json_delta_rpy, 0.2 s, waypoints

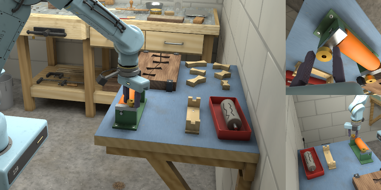R 498 132 89, 0 1 -100, -80 60 0, 38. Camera 683 -867 571, -12 90 -42, 99 15 3

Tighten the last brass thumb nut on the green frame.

{"arm": {"position": {"x": -2.7, "y": -7.6, "z": 0.3}, "rotation": {"roll": 0.0, "pitch": 0.0, "yaw": 26.5}}}
